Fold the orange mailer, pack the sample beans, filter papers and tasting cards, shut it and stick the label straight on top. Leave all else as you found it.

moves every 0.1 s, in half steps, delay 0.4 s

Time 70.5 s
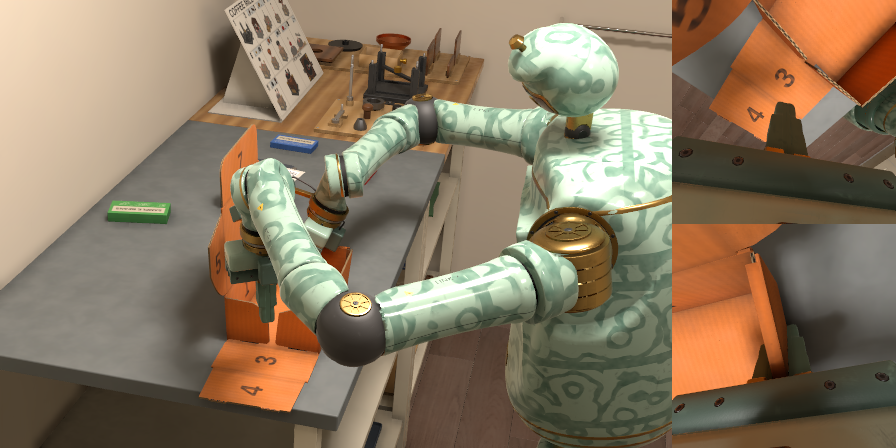C525 R492724679465593507522501598010e550668737 L482707605507599510593490536000e514669537

L485524440508442489500
L486528442510444488500
L488542447517448485500
L488558455521454484500
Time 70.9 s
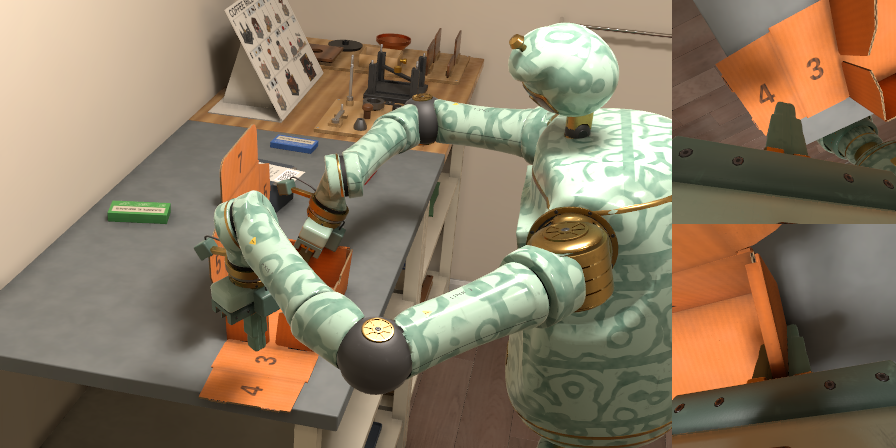C525 R492724679465593507522501598010e550668737 L479711593508598519567480571000e521671526

L492564468519468485500
L495556485514482490500
L499542496509492496500
L500526498
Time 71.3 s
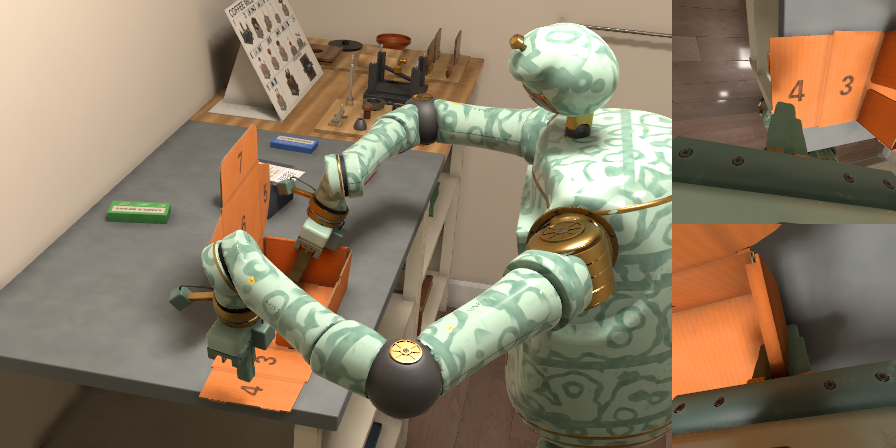C525 R492724679465593507522501598010e550668737 L477718581508594532532467589000e529674517

L500512500
hold
hold
L498500500
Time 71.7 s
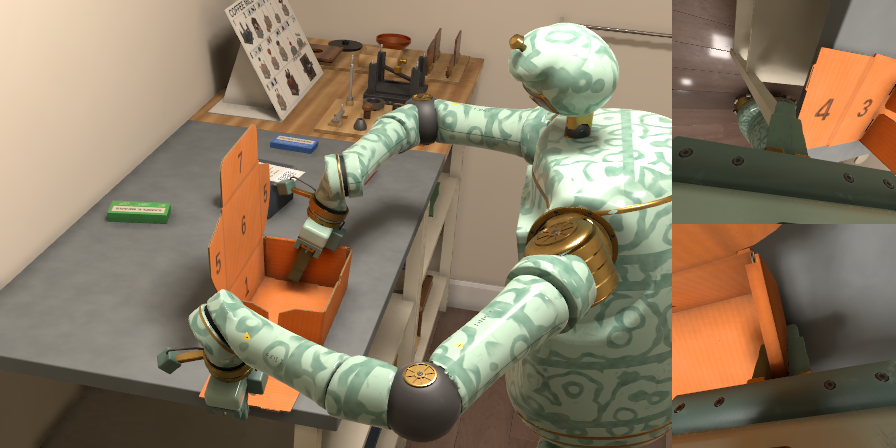C525 R492724679465593507522501598010e550668737 L476729578509590542518457588000e532677516

L500502502
L503500519
L506498534
L505492527
L502484511
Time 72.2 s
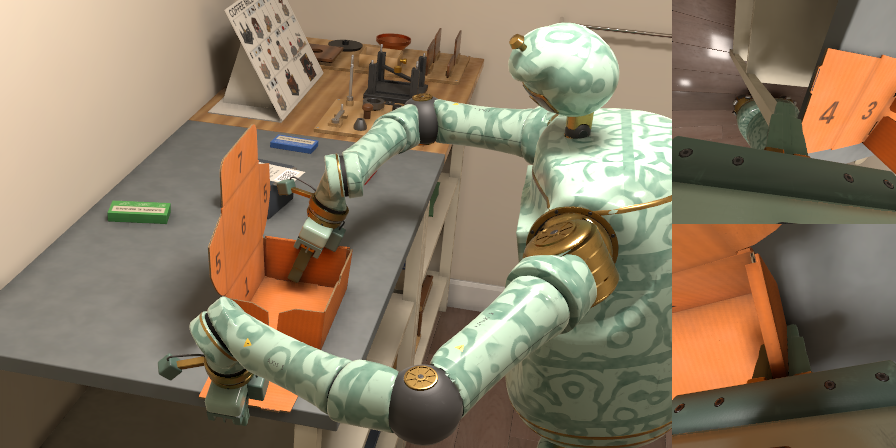C525 R492724679465593507522501598010e550668737 L476730578509590542519457588000e532678516

L502472509
L502460511
L503448515
L504440521
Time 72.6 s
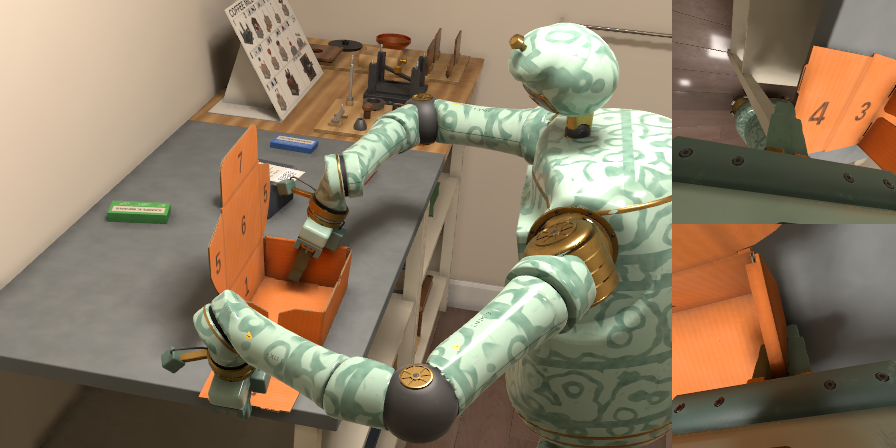C525 R492724679465593507522501598010e550668737 L477729582508591541519458589000e531678517

L507436528
L508436532
L507438538
L508442542
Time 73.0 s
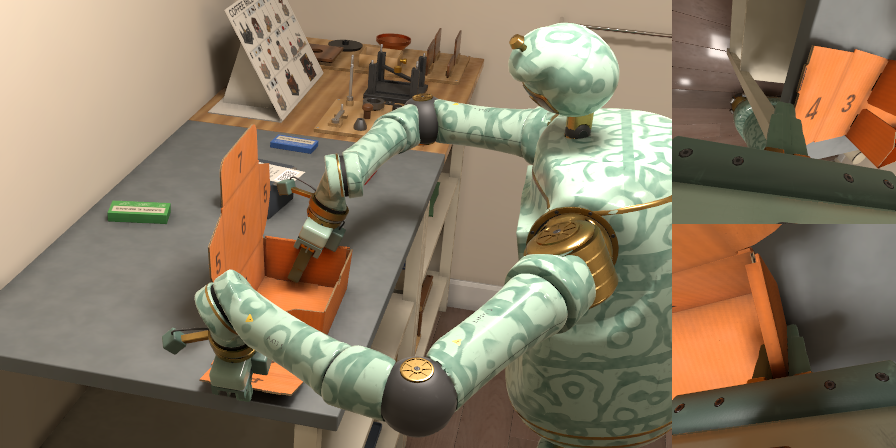C525 R492724679465593507522501598010e550668737 L477719583508591541518458589000e529674517

L510448545
L510458545
L510468547506500499500
L509476549513500496500
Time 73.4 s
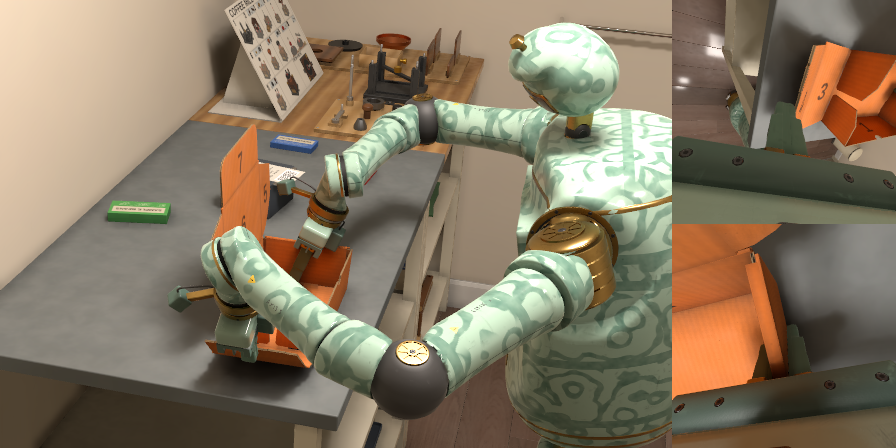C525 R492724679465593507522501598010e550668737 L478706590508591542519458589000e525669520

L510486555523500494500
L511494559532500492500
L512504557538500493500
L511508551536500493500
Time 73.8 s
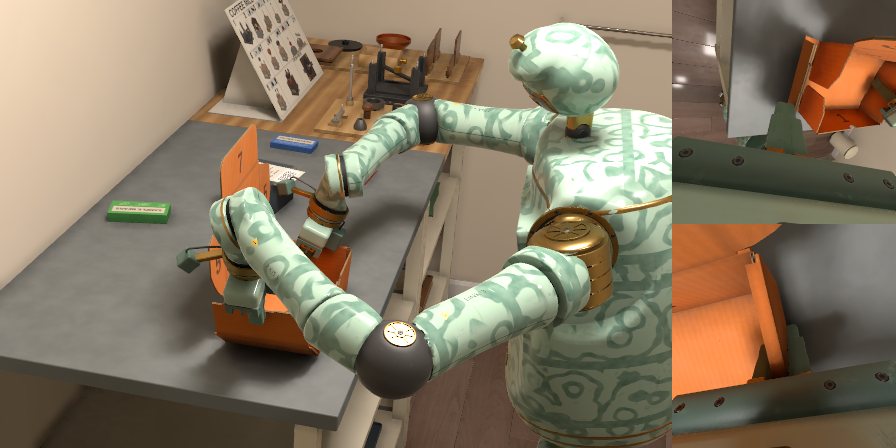C525 R492724679465593507522501598010e550668737 L481698599509589544518455587000e522667524

L507506530523500496500
L502502511
hold
hold
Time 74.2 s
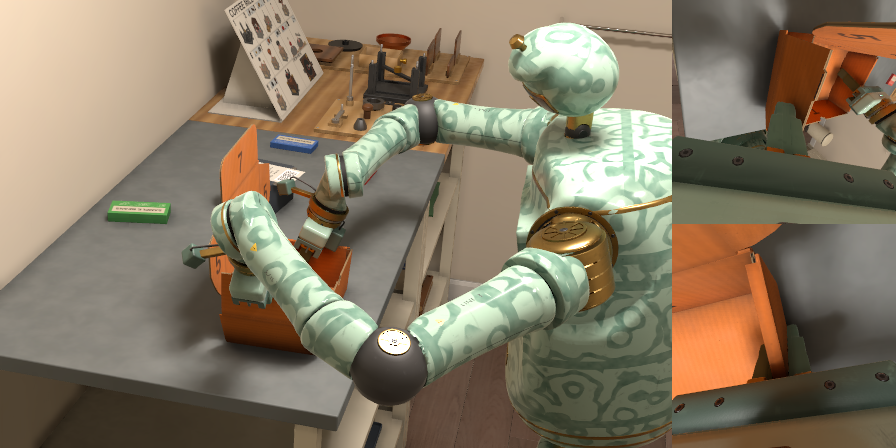C525 R492724679465593507522501598010e550668737 L483697611513577563516436575000e523674525

L504518521502500498540
L508534542504500499540
L510538555502500498540
L510532555500500500534
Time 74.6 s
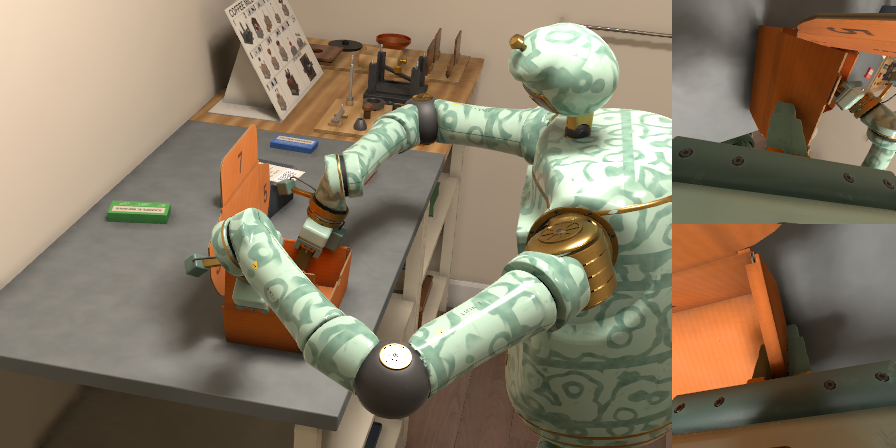C525 R492724679465593507522501598010e550668737 L484697613514572568515431570000e523675524

L508536544500500500500
L506536534500500502500
L502534521492500509500
L499528514485500517500
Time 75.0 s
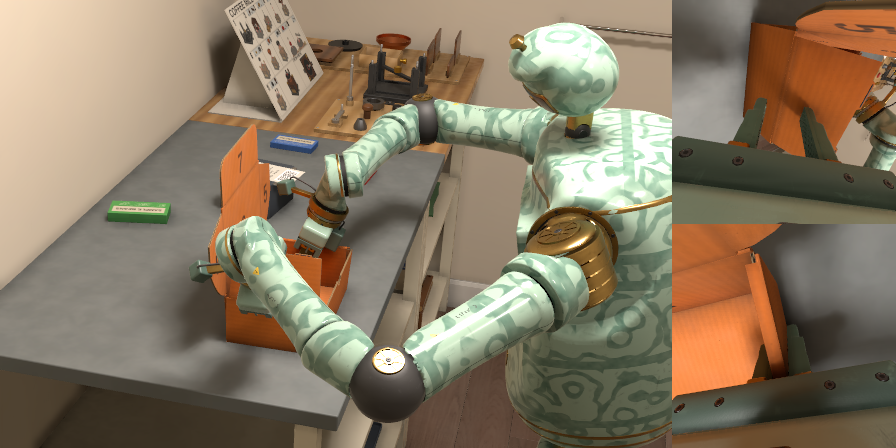C525 R492724679465593507522501598010e550668737 L486704623514571569514429569063e521680530

L496520509482498519500
L495514505483498517500
L495512505483498515500
L493512507481498513500
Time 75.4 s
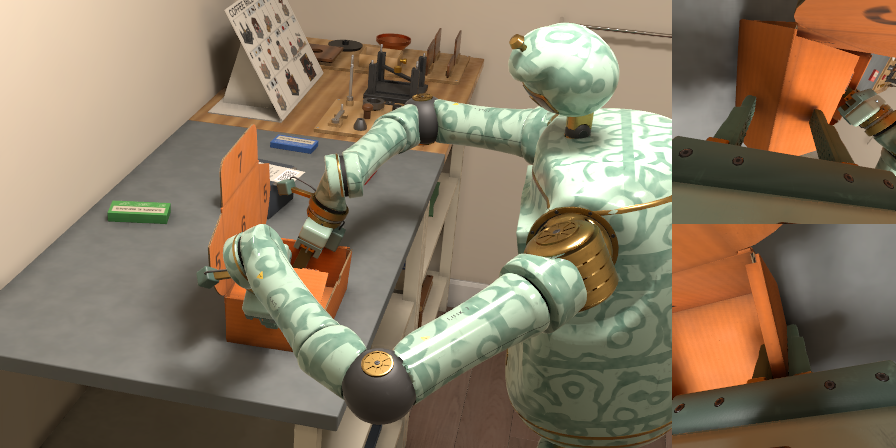C525 R492724679465593507522501598010e550668737 L486710628511574567517432572064e520682533

L491514506477496516500
L488516508472494519500
L490516508474494520500
L491514506481494517500
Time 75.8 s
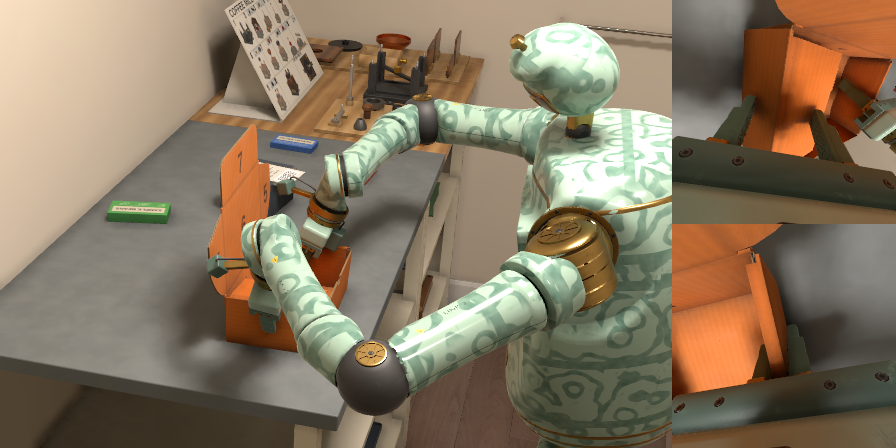C525 R492724679465593508522501598010e550668737 L486713629500583555524446581064e517680536

L493512505485496514500
L493512505485496514500
L493512505485496514500
L491512504485494514500
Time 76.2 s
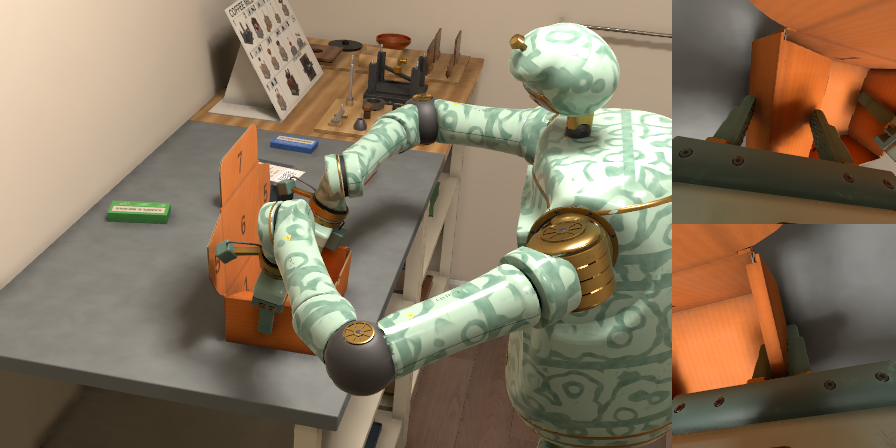C525 R492724680465593508522500597010e550668737 L484715630489591540527464589065e514676541

L491512504485494514500
L493512505483494513500
L491514504479492516500
L491516504476490518500
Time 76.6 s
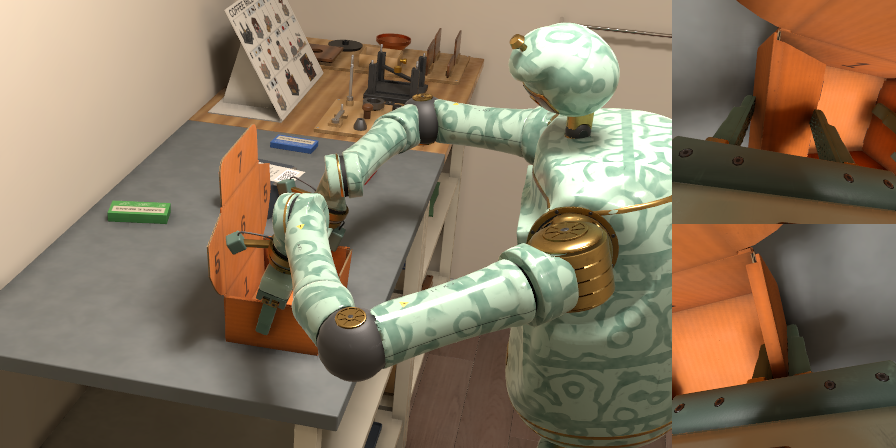C525 R492724680465593508522500597010e550668737 L483717631478593529526477594065e511675546

L493512503483492513500
hold
hold
hold
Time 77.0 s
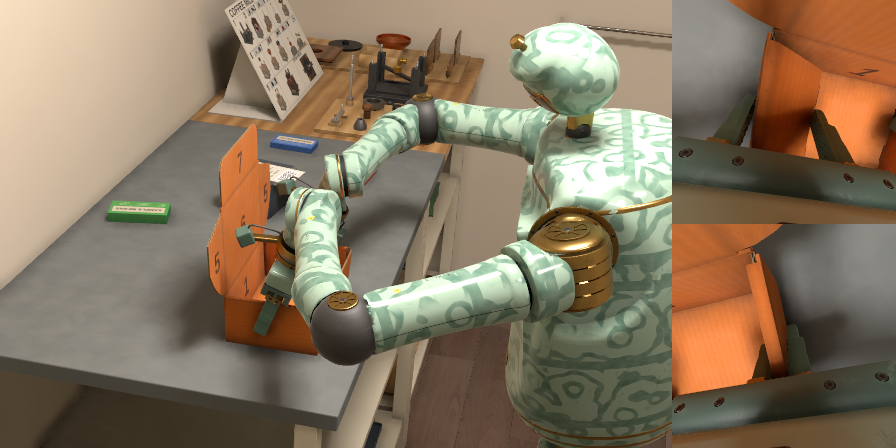C525 R492724680465593508522500597010e550668737 L482719631467593513523494597064e509672554

L498512491500500498490
L495518483500500498490
L497518481500502498490
L497512485500500500478
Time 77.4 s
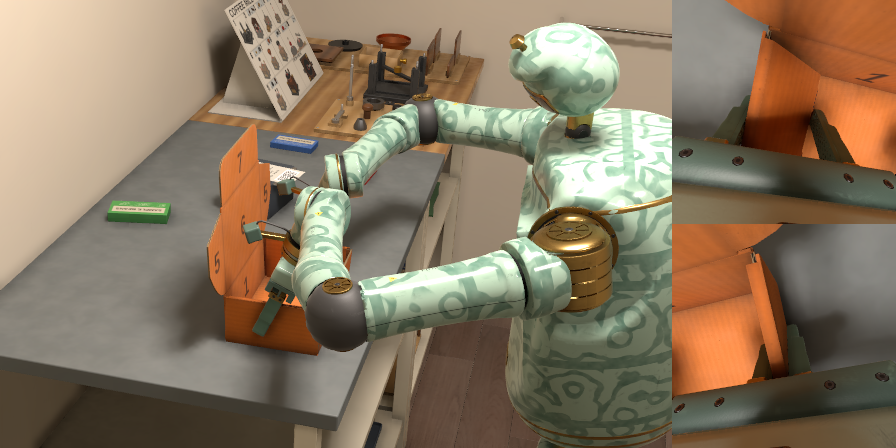C525 R492724680465593508522500597010e550668737 L481720631462592508520500598065e508671555

L498508491500500500500
R500500500500500500500 L501500506
hold
hold
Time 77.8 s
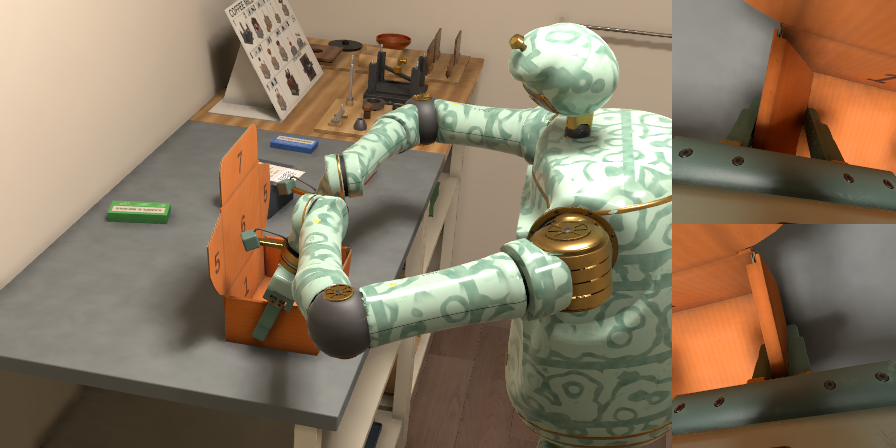C525 R492724680465593508522500597010e550668737 L480723628463593508521500598039e509673552

hold
hold
R501506496 L500500492500500498490
R501510496 L499502482500500498490
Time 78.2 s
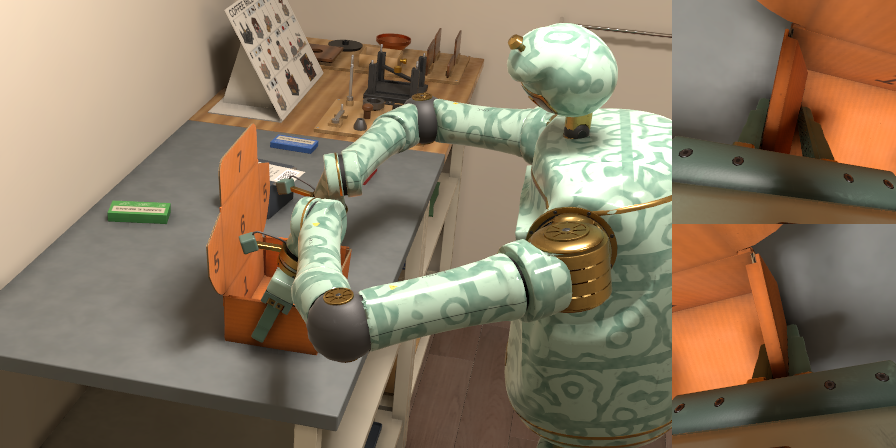C525 R491723680465593507522501597010e550668737 L480723628463593508521500598035e509673552

L499502484500500500490
L498502489498500500490
L497502495498500500490
L499502496496500499490
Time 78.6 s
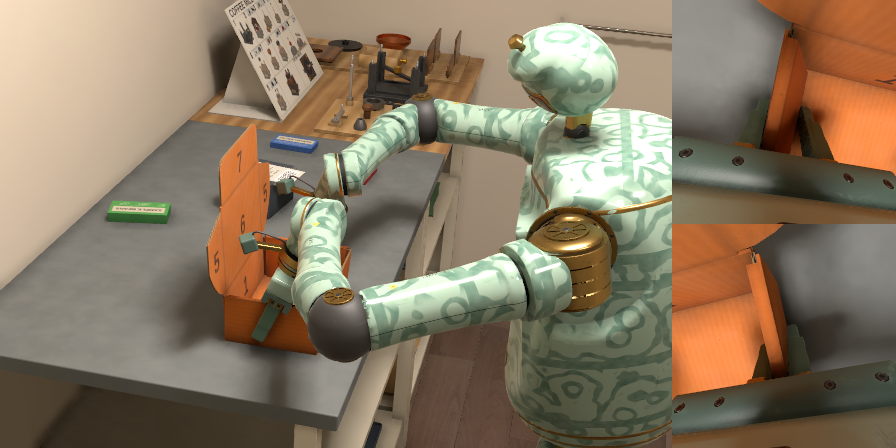C525 R491723680465593507522501597010e550668737 L480723627463593508521500598030e510673551

L498502498496500501490
L498502498496500501490
L498502498496500501490
L498502498496500501490
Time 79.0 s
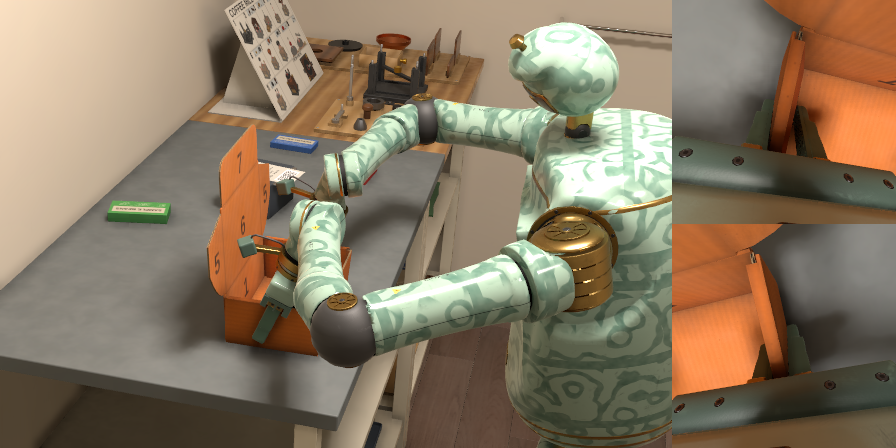C525 R492723679465593507522501598010e550668737 L480723626464593510521498598024e510674549

hold
hold
hold
hold
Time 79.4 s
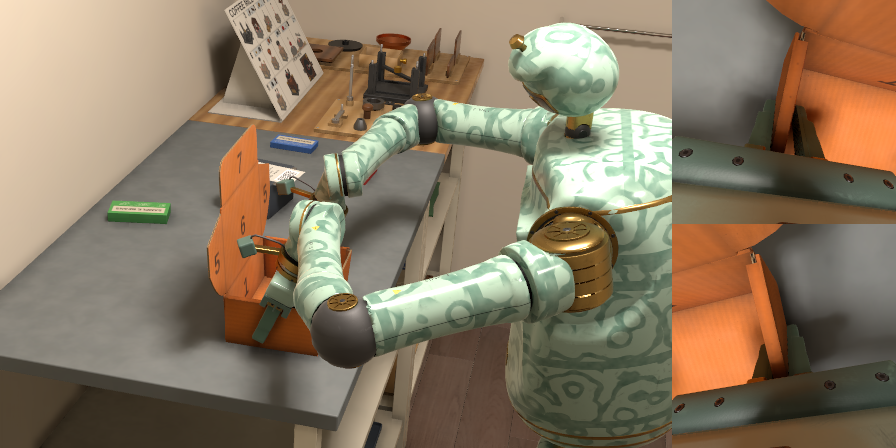C525 R492723679465593507522501598010e550668737 L480723625464593509521498598021e510673549

R500514502 L498500498
R500518502 L497498493
L498496491
L496496491498500500491
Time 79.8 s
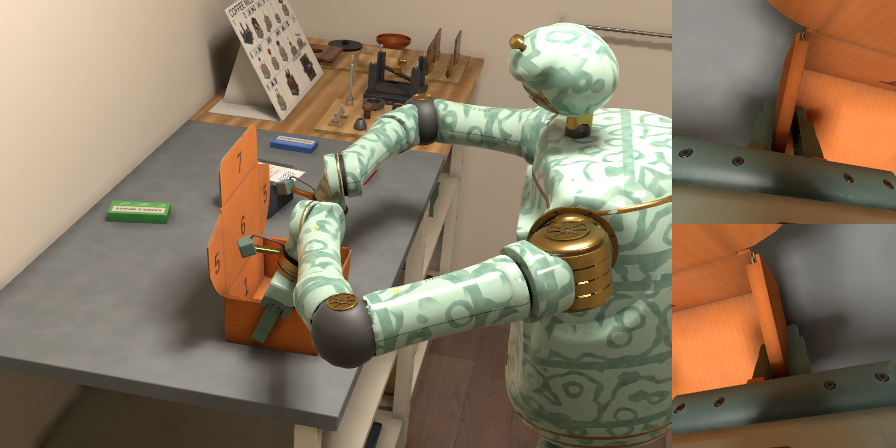C525 R492723679465593507522501598009e550668737 L480723625464593509521498598020e510673549

L496496491498500500492
R499516504 L497498493498500502493
L496498497498500502495
L496498497498500500495
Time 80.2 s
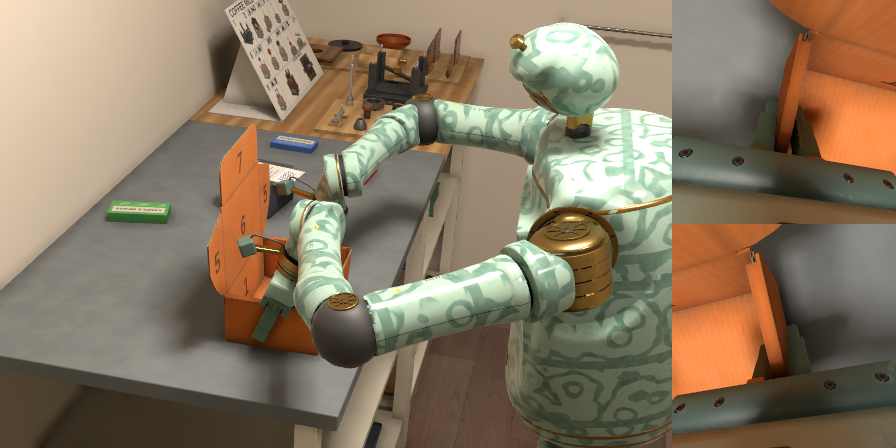C525 R492724679465594507522501598010e550668737 L480722625464593509521499598014e510673548

L498498498500500500495
L498498498500500500500
hold
hold
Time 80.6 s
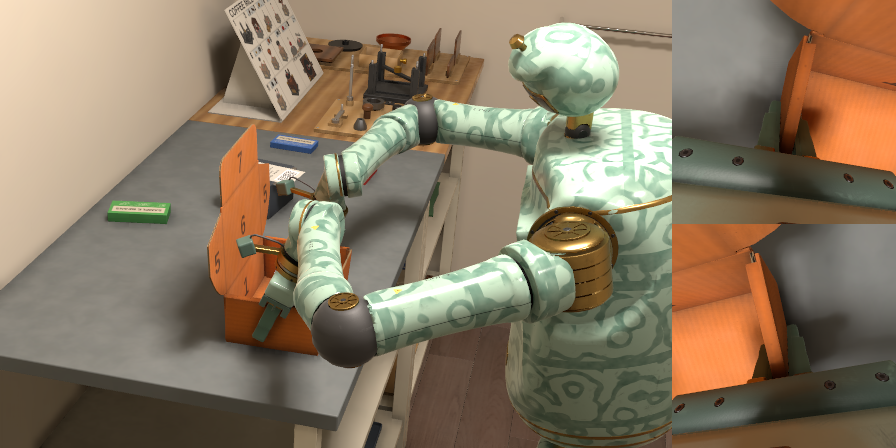C525 R492724679465594507522501598010e550668737 L480722624464593508521500598010e510673548

L499506504502500500508
L500514510
L502520511
L502526511500500498508
L502526509
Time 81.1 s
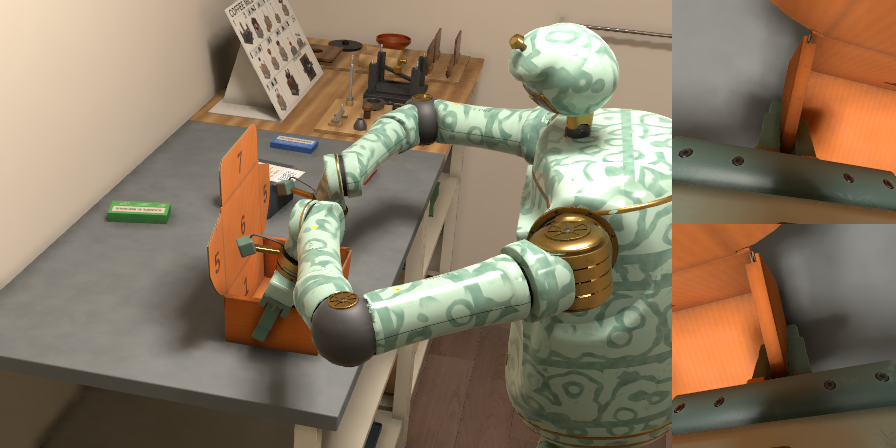C525 R492724679465594507522501598010e550668737 L480723624463593508521500598010e510673549

L502528509
L500528508
L500530508502500500508
hold
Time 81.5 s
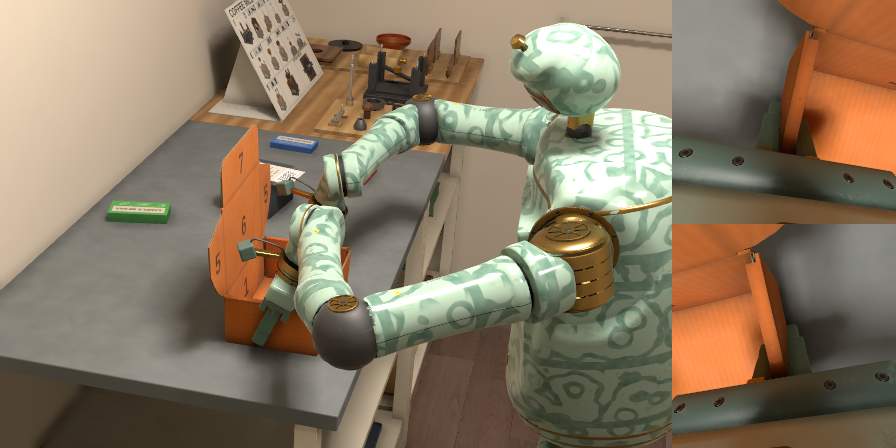C525 R492724679466594507522501598010e549668736 L480725624463593507521501598011e510674549

hold
hold
hold
hold
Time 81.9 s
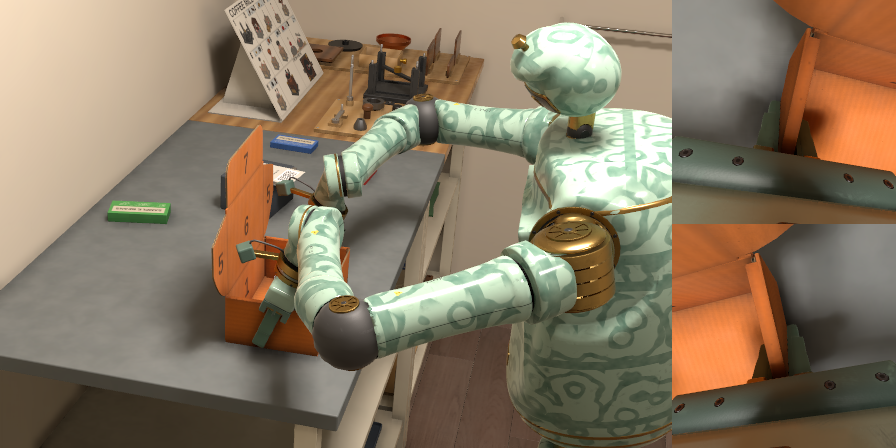C525 R492724679466594507522501598010e550668736 L480725624464593507521500598011e510674549

hold
hold
hold
hold
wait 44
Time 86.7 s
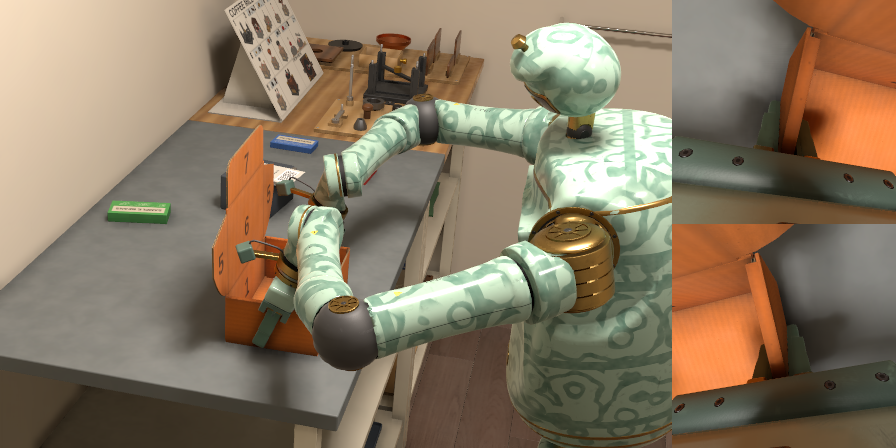C525 R492724679466594507522501597009e550668736 L480725624465593507521500598011e510674549

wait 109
R498502502500500500500 L498502502500500500500
hold
hold
hold
hold
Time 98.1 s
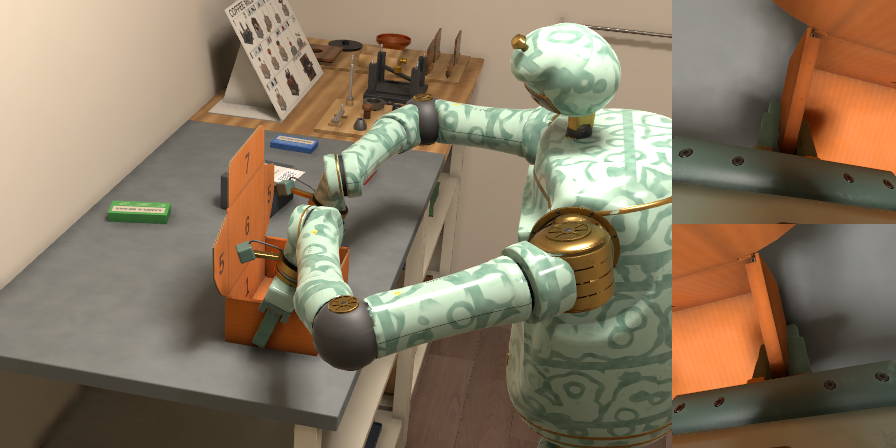C525 R492724679466594507522501597010e550668737 L480725624465594507521500598011e510674549

R500500500500500500500 L500500500500500500500
hold
hold
hold
R502500500500500500525 L502500500500500500524
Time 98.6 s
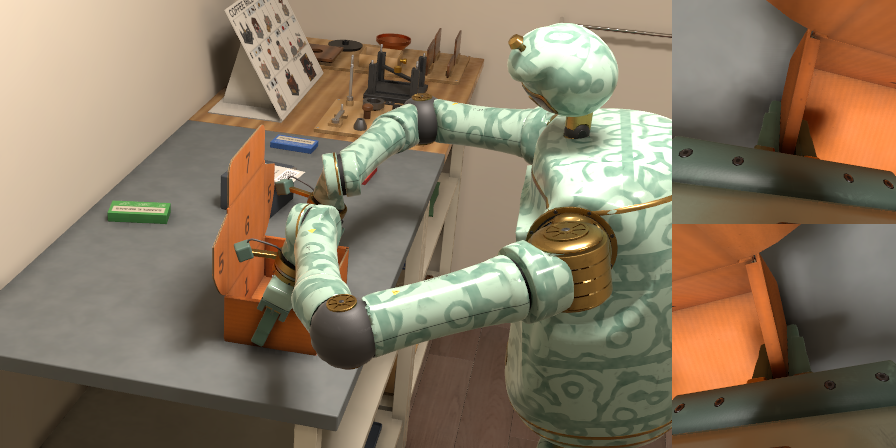C525 R491724680466594507522501597010e550668737 L480725624465593507521500598010e510674549

hold
hold
hold
hold
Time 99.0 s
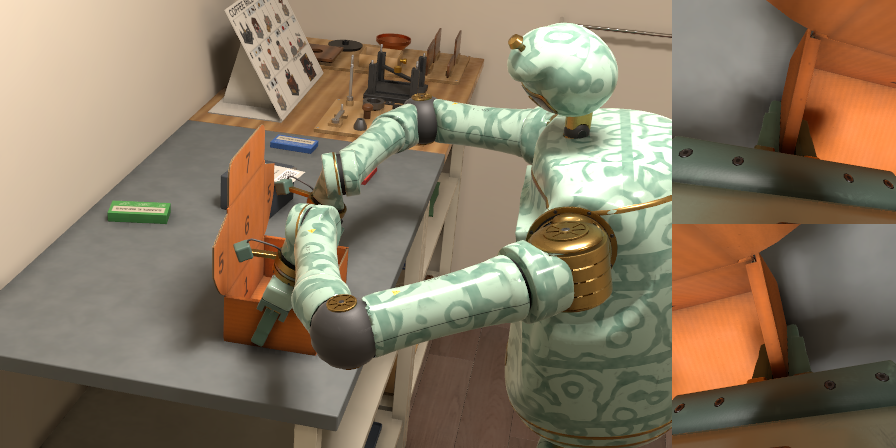C525 R491723679466594506522501598017e550668737 L479725624465593508521500598020e510674549

R509486498503500505500 L508492501501500504500
R517466495 L520480502
R530434493 L533448498
R538408493 L540418493
R551408508499500496500 L544406480498500498500
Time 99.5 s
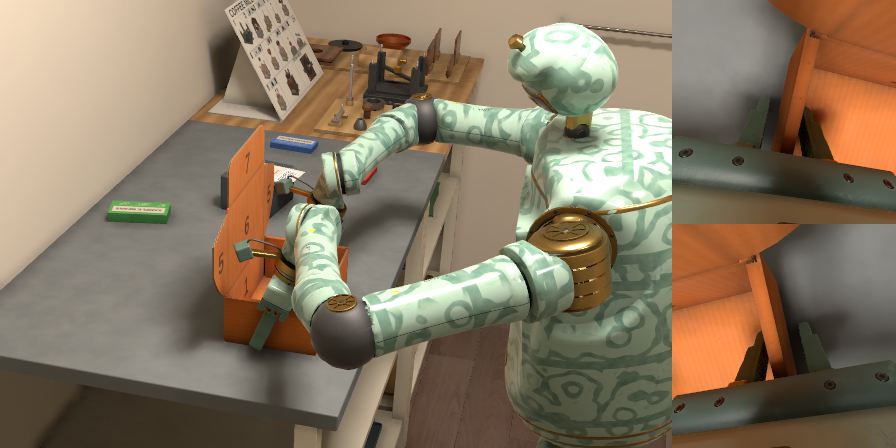C525 R492722679466594507522501598035e550667737 L480724625464593508521500598034e510674549

R568424529498500489500 L549410466497500493500
R580448552497500481500 L550434442495500485500
R587468565496502477500 L550460418494500477500
R590478572495502475500 L551474404493502472500
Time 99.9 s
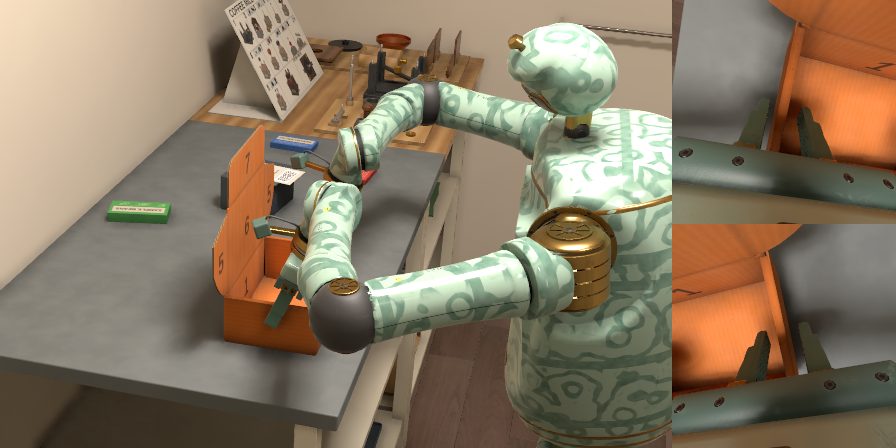C525 R500706679465593507522501598035e552655740 L488709623464593508521500598034e510663546

R592480574495500475500 L551476400493502472500
R594480575495500475500 L553476400493502472500
R592482572495500475500 L553478402493500472500
R582484564496500477500 L545480413492500476500
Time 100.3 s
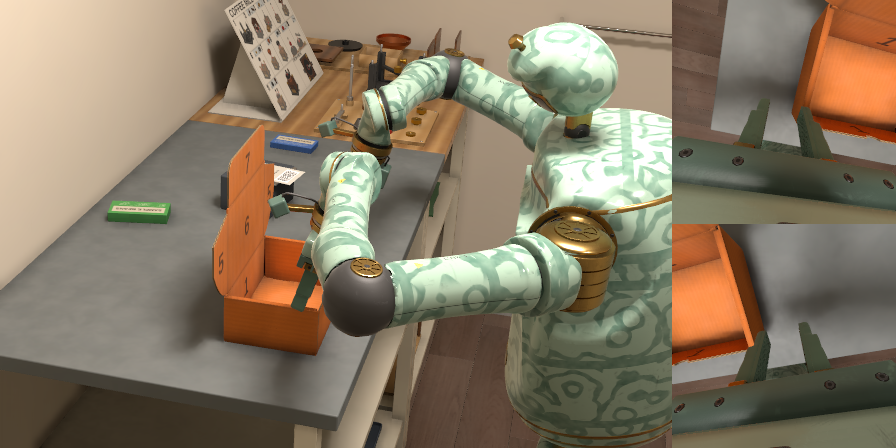C525 R517698692478598505522500597035e566648752 L498699608477597505522500598034e516654533

R564486551497500481500 L535484431493500480500
R539492532 L522490457496502487500
R516498513
L503500496498500498500
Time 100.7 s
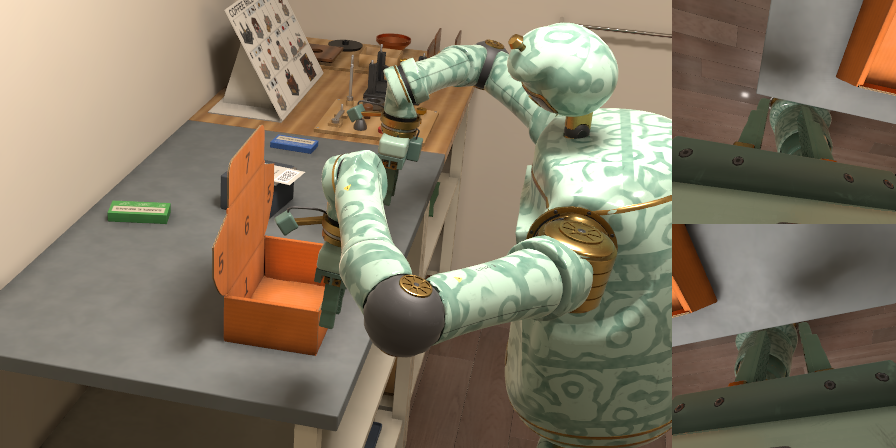C525 R537693708496600501522500598035e585647762 L509693586496600501522500597034e527650517

R500500500500500498500
hold
hold
hold
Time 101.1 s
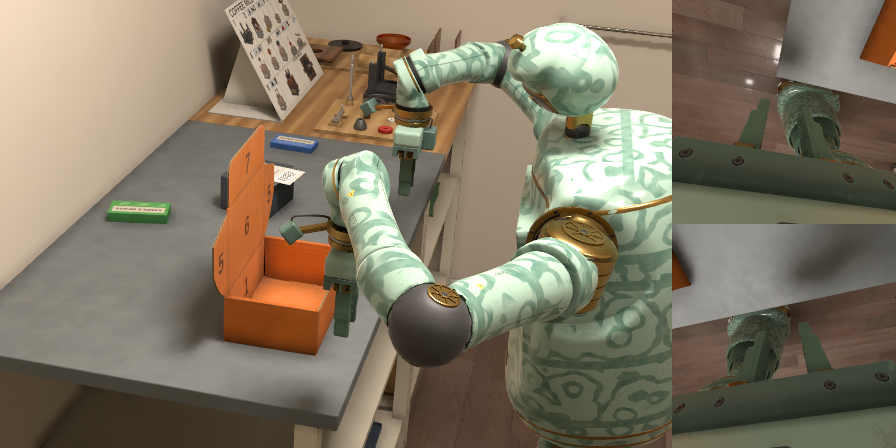C525 R541693711499600500522500598035e590647764 L511692583500600501523500597034e531650514

R502500502
R504498503 L502498498
hold
hold
hold
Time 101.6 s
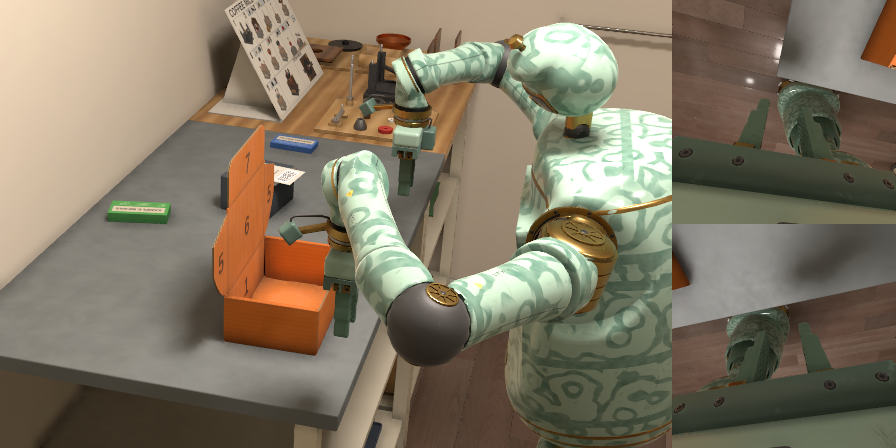C525 R541693711499600500522500598035e590647764 L511692583500600500523500597034e531650514

hold
B500497503
B499491511
B498482523
B497473534
B496465544
